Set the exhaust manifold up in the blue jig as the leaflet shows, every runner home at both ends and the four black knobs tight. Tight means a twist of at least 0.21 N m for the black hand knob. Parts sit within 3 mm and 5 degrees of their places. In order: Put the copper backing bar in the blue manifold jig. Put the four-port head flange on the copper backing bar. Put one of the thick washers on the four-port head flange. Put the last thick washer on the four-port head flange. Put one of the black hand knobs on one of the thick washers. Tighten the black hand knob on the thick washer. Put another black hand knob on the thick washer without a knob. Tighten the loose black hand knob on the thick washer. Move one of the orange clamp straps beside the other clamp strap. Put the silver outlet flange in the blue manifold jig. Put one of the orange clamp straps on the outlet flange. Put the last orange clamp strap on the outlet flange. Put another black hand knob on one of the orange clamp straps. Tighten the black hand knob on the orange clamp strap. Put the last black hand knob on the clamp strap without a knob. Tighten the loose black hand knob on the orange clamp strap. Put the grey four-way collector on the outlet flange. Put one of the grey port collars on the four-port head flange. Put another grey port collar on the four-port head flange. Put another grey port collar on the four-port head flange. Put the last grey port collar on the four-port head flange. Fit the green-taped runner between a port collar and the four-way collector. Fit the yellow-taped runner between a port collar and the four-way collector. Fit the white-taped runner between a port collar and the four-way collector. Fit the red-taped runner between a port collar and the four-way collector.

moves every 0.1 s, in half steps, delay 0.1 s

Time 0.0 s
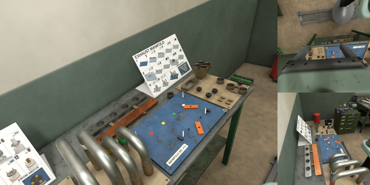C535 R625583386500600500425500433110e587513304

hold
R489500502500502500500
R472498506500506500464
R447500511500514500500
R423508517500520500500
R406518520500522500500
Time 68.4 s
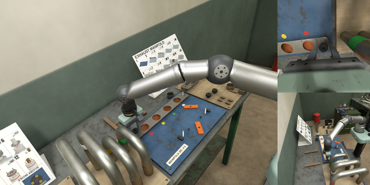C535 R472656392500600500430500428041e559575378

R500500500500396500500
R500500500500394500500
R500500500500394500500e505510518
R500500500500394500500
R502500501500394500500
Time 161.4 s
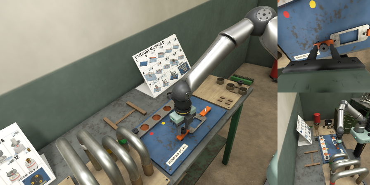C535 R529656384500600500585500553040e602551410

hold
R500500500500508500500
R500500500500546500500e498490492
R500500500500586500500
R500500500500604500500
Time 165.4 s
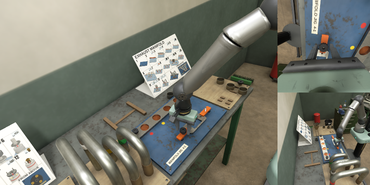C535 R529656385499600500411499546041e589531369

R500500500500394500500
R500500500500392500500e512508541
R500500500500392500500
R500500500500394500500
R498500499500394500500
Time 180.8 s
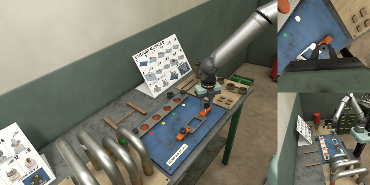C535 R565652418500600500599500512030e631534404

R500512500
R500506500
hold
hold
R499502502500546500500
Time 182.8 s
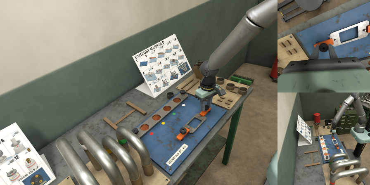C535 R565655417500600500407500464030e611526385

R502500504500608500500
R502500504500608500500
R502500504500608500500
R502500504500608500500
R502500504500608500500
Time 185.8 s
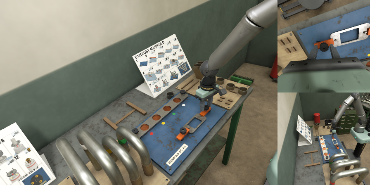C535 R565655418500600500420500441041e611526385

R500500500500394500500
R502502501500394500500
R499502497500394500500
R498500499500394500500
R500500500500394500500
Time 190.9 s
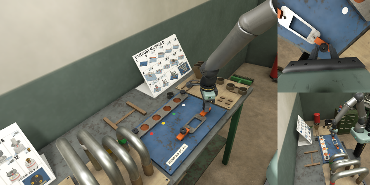C535 R565656418499600501509499600044e598526372

hold
R500500500500474500500
R500500500500432500500
R500500500500404500500
R500500500500394500500
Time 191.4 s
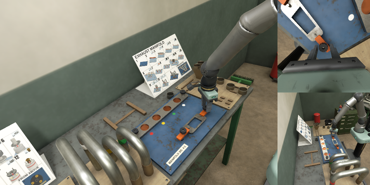C535 R565656418499600500475500597041e600526373

R500500500500392500500
R500500500500392500500
R499500502500394500500
R499500502500394500500
R500500500500394500500
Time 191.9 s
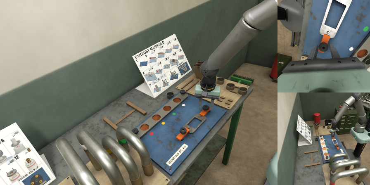C535 R565656418499600500404499528041e606526379

R501500498500394500500
R500500500500394500500
R498500499500394500500
R498500499500394500500e525506528
R500500500500394500500
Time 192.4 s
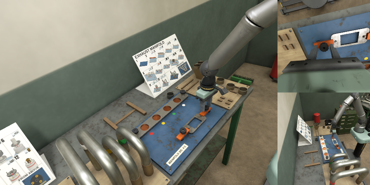C535 R565656418500600500426500432041e611526386

R500500500500394500500
R500500500500394500500
R500500500500394500500
R500500500500394500500
R501502498500394500500
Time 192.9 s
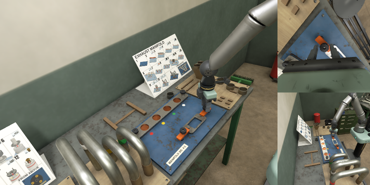C535 R565655418500600500519500402041e618528393

R501500498500394500500
R500500500500394500500e530516531
R500500500500394500500
R500500500499394502500
R501500498500394500500
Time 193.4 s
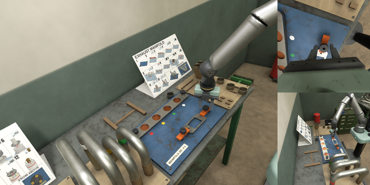C535 R565655418501600500594499466041e625532401

R500502500500418500500
R500502500500462500500
hold
R500500500500500500500
R500500500500500500460
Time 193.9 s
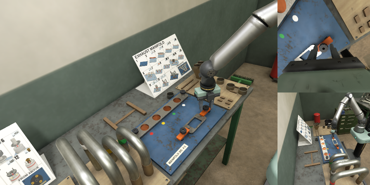C535 R565656418501600500599499513041e630535406

R500500500500500500460
R500500500500500500460
hold
R500500500500508500500
R500500500500546500500
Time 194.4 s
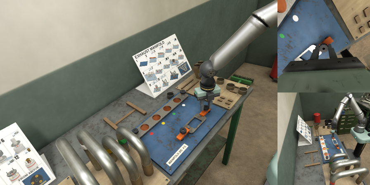C535 R565656418501600500599499512029e630535406

R500500500500586500500
R500500500500604500500
R500500500500606500500
R499500502500606500500e476486475
R499500502500608500500
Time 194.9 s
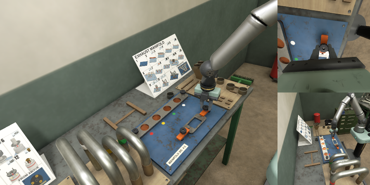C535 R565656418500600500575500434029e624531399

R499500502501606498500
R499500502501606498500
R498500503500606500500
R498500503500606500500
R498500503500608500500
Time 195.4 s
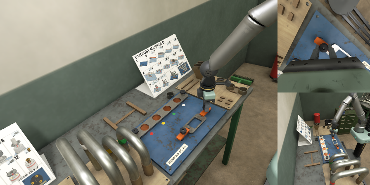C535 R565656417500600499482500402028e617528392

R500500504500606500500
R500500504500606500500
R500500504500608500500
R500500504500608500500
R500500504501606498500e481498481
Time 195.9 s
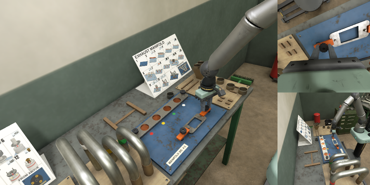C535 R565656417500600499406499465028e610526384

R501500506501606498500
R501500506501606498500
R502500504501606498500
R502500504501606498500
R502500504500608500500
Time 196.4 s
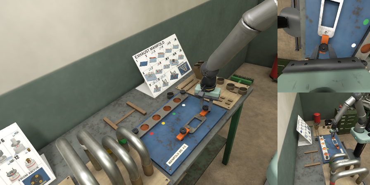C535 R565656417499600500421500561028e605526378

R502500504500608500500
R502500504498606499500
R503500502498598499500
R503498502498562499500
hold
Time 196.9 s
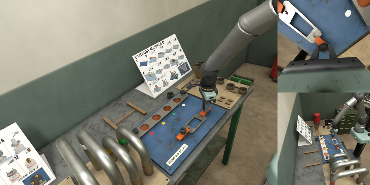C535 R565656417499600501504499600028e598526372

hold
hold
R503498502498500499514
R503498502498500499513
R500500500
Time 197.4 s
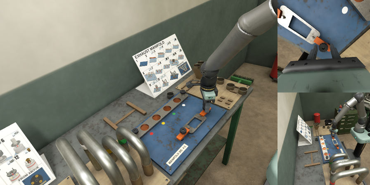C535 R565656418500600500509500600042e598526371

R498502499500498500500
R500502500500474500500
R500500500500432500500
R500500500500402500500
R500500500500394500500
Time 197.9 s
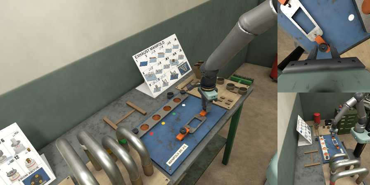C535 R565656418500600500474500597041e599526373

R500500500500394500500e526498529
R500500500500394500500
R502500501500394500500
R500500500500392500500
R500500500500394500500
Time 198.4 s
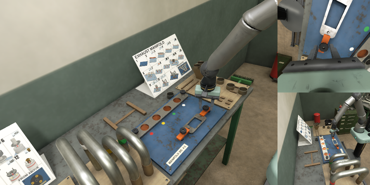C535 R565656418500600500404500528041e606526379

R500500500500394500500
R498500499500394500500
R499500502500394500500
R500500500500394500500
R500500500500394500500
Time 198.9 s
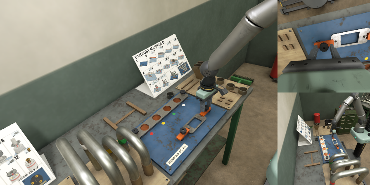C535 R565656418500600500426500433041e611526386

R498500499500394500500e525508531
R498500499500394500500
R500500500500394500500
R501500498500394500500
R501500498500394500500
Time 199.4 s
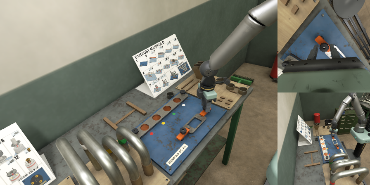C535 R565656418500600500519500402041e618528393

R500500500500394500500
R500500500500394500500
R502500501500394500500
R501500498500394500500
R500502500500394500500e532522535
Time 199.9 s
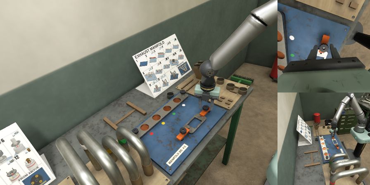C535 R565656418500600500594500466041e625532401

R500502500500418500500
R500502500500462500500
hold
hold
R502500501500500500460
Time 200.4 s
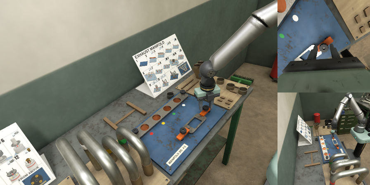C535 R565656418501600500599499513041e630536406

R502500501500500500460
R500500500500500500470
hold
R500500500500508500500
R500500500500546500500
R500500500500586500500
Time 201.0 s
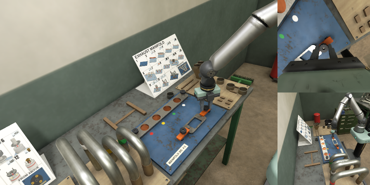C535 R565656418501600500599499511030e629535406

R500500500500604500500
R500500500500606500500
R499500502500606500500
R499500502500608500500
R499500502501608498500
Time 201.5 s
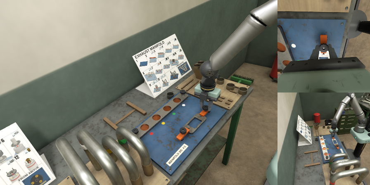C535 R565656418500600499568499426030e622531398

R499500502501606498500
R498500503500606500500
R498500503500606500500e480494480
R498500503500606500500
R500500504500606500500
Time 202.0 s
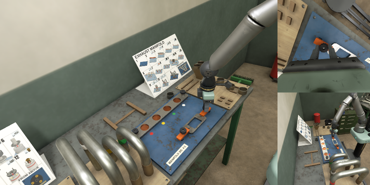C535 R565656417500600500472500404030e615528390

R500500504500608500500
R500500504500608500500
R500500504500606500500
R500500504500606500500
R501500506500606500500
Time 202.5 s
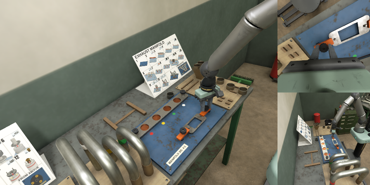C535 R565656417500600500403500474030e609526383

R501500506500606500500
R501500506501608498500
R502498504501608498500e483500479
R502498504501606498500
R502498504501606498500
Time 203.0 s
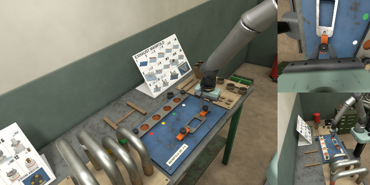C535 R565656417500600499428500569029e603526377

R499498502501606498500
R499498502500600500500
R499498502500564500500
hold
hold
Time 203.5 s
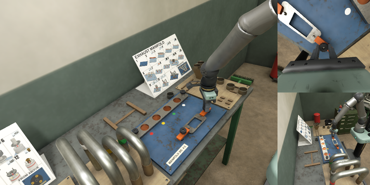C535 R565656417500600500505500600028e598527372

R499498502500506500500
hold
R499498502500504500514
R499498502500504500513
hold
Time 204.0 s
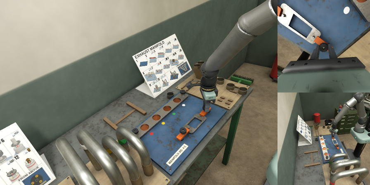C535 R565656418500600500507500600040e598527372

R500502500
R500498500
R500484500
R503468507500498500540
R508464536500490500540
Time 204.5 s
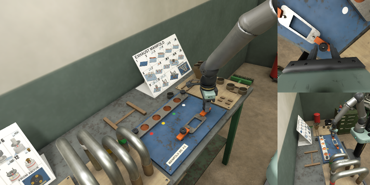C535 R565655418500600500508500600041e599526371

R516468570500482500540
R521470592500476500532
R522470598500474500500
R523472601500474500500
R523474603500472500500
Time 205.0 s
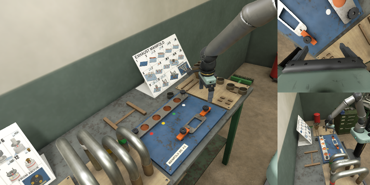C535 R569645437500600500491500600109e603526378

R523476603502472501500
R523478603502474501500
R523478603500474500500
R523480603500474500500
R523484603502474501500
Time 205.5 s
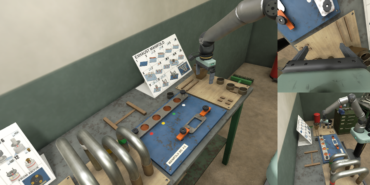C535 R576638465500600499465500594109e605534393

R522486605502472501500
R522490605500472500500
R525494605501474498500
R523502601502476501500
R519508589502478501500
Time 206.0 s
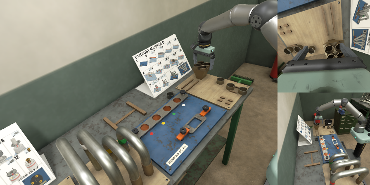C535 R583635494500600499442501581109e608549412

R514514564502484501500
R506516535502492501500
R501510513
R501504503
R500500500
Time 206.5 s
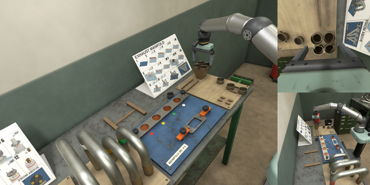C535 R586638509500600500432500574109e611564423

hold
R500502500500498500500
R499512497
R499526497
R498536499501500498500
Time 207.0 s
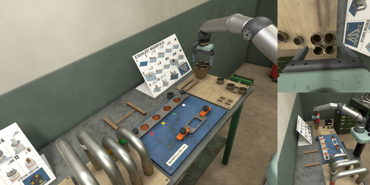C535 R586640508499600500432500573109e611564423

R498538499
R500536500
R500528500
R500516500
hold
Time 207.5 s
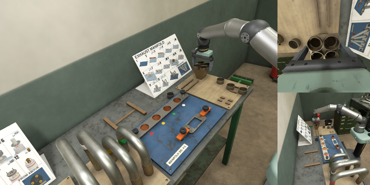C535 R586649508500600500432500573109e609566424

hold
R500498500500500500460
R500498500500500500460
R500500500500500500460
R500500500500500500490
R500498500500500500490
R500488500500500500490
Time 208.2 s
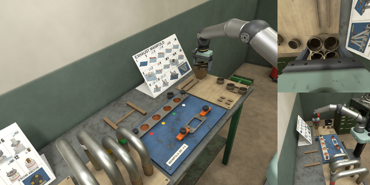C535 R586649508500600500432500573093e609567424

R500478500
R500470500
R500470500
R500480500
hold
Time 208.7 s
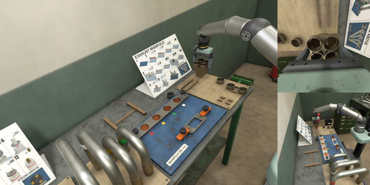C535 R586644508500600500432500573093e610565423

hold
R495486490
R492472476
R484458454500500500500
R476452437497500501500
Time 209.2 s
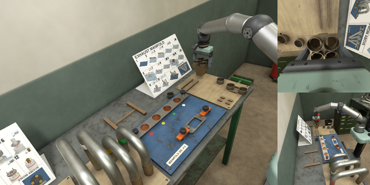C535 R585640505500600500432500573093e609561421

R472452422
R470456414498500499500
R469462408497500498500e499436440
R467468407
R467476407497500501500
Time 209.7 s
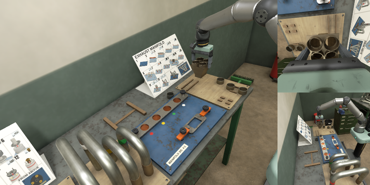C535 R576629482501600498432501573093e608542405

R464480405497500501500
R464484405496500500500
R467488404
R467494404
R465496403498500499500
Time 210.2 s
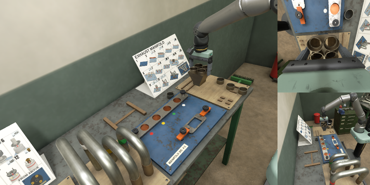C535 R567625456500600497432503573093e608529388

R465502403497500498500
R467506404
R467510404497500501500
R466514406497500501500
R467520407
